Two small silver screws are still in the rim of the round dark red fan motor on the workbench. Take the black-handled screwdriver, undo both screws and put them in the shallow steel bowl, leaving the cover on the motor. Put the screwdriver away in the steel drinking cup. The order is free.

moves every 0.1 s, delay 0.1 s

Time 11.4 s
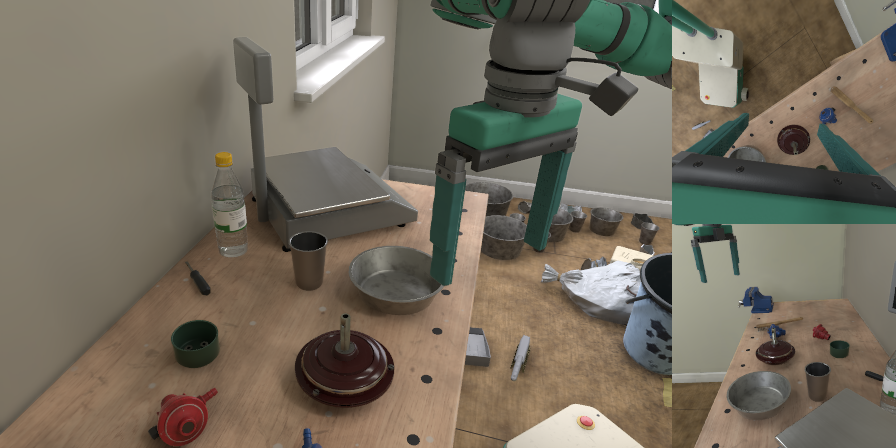C530 R539582370500600500413500451128e549523466

hold
R496500504
R488501510
R478502518499500501500
R468502526
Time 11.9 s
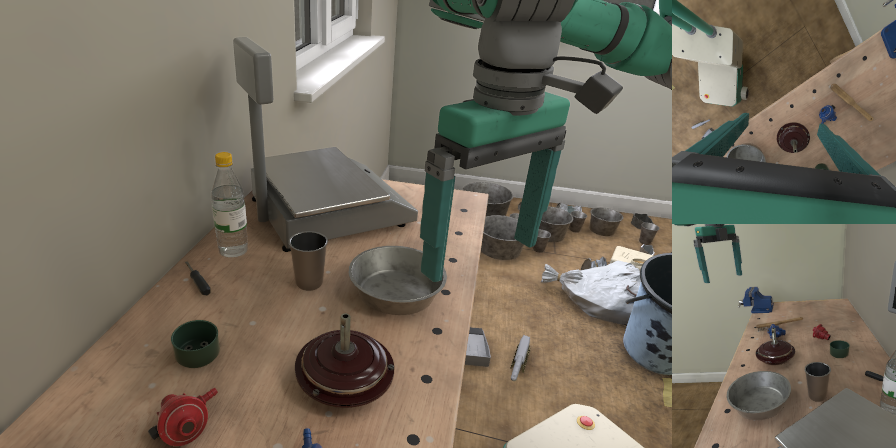C530 R536583373500600500413500451128e548523468

R462503532499500502500
R459503534499500502500
R459503534499500502500
R459503534499500502500
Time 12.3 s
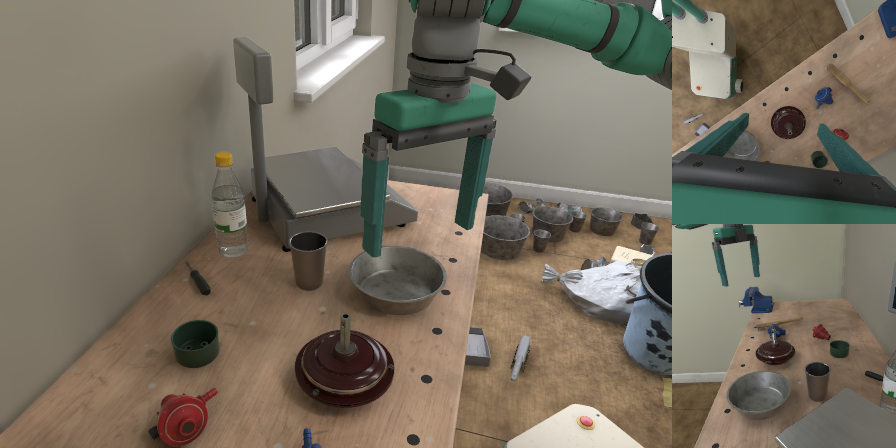C530 R520584387497600498413497451128e547524480

R459503534499500502500
R458503534499500502500
R458504534
R458504535500500502500
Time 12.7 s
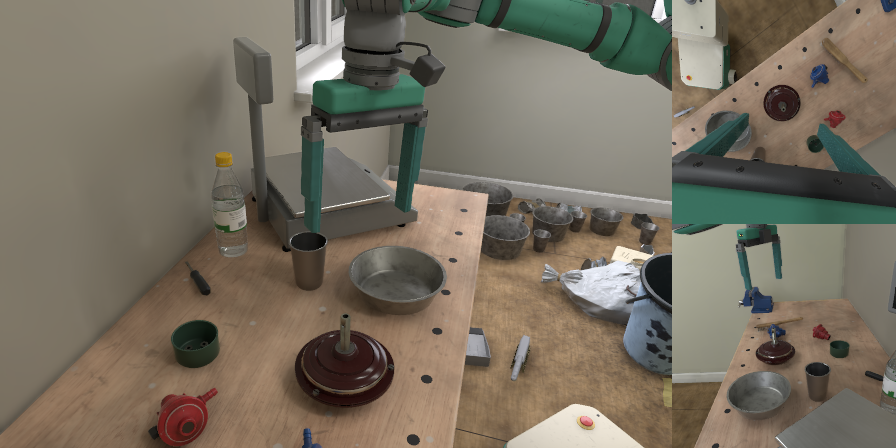C530 R502585402495600496413494451128e546526491

R460503533499500502500
R463503531499500502500
R470503524
R480501517500500502500
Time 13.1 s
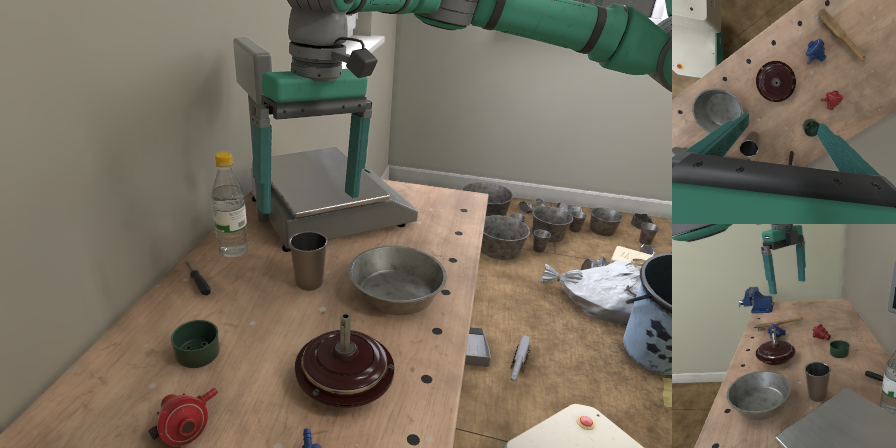C530 R486587416493600495413492451128e546528497

R489500509
R495500504
hold
hold
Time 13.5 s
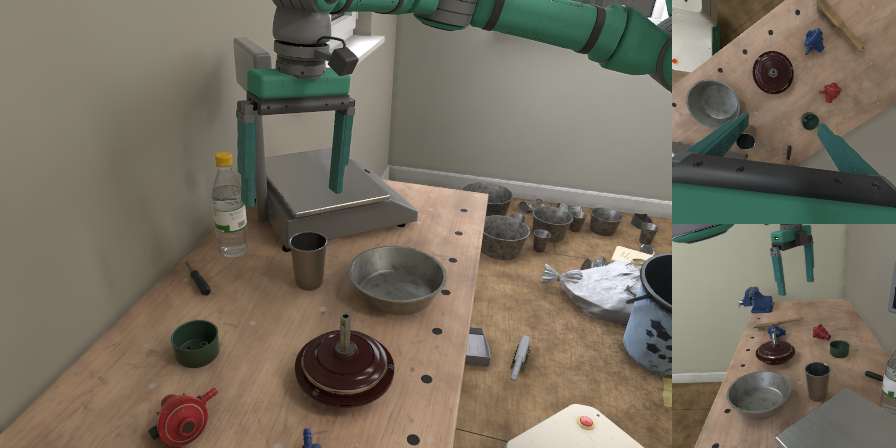C530 R482587419492600495414490451128e546529499

hold
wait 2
R494505506499500501460
R487511513499500501460
R478519522499499502460
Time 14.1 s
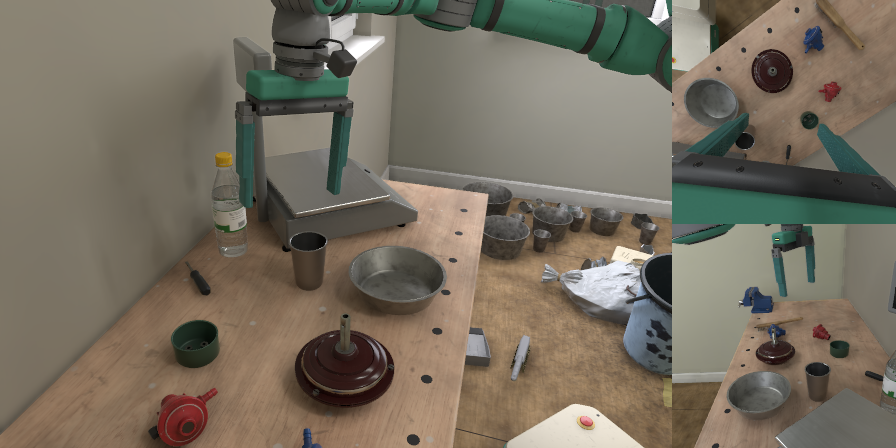C530 R480589421491599495414489451128e546529500

R471524526498499503500
R466527531497499504500
R466529531497499505460
R465529532498499505460
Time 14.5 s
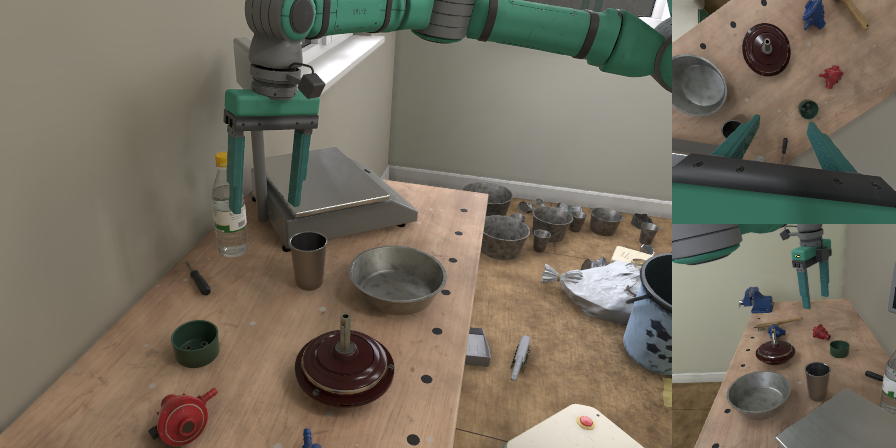C530 R468599432487599491415484450073e546536505

R466530531498500504481
R467531531498500504500
R468533530497499505500
R470536527497499505500
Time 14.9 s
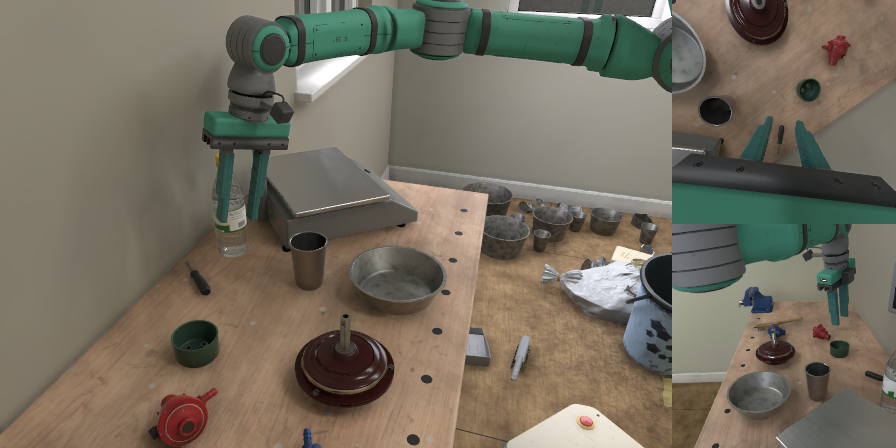C530 R454612446481598488416478450042e546544510

R472539525498499504500
R474543522498499504500
R476545521498499505500
R480544518498500505500
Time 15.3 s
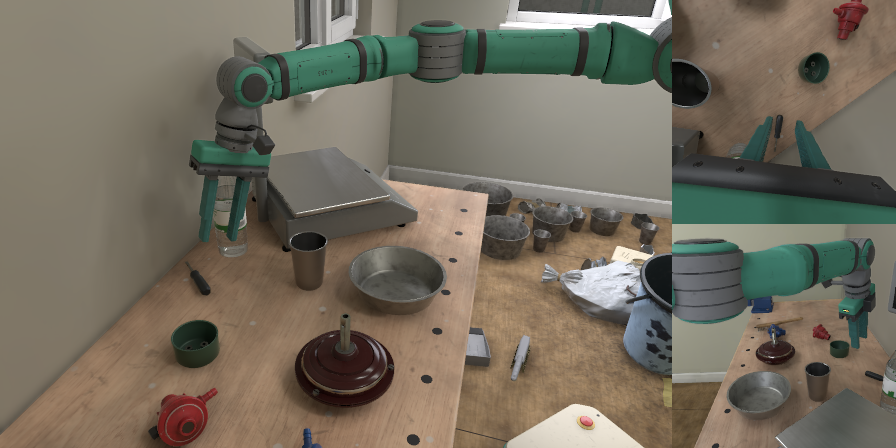C530 R443630456476596484419471449042e546555511

R483540515498500504500
R487530510498500503500
R492519507
R496509503
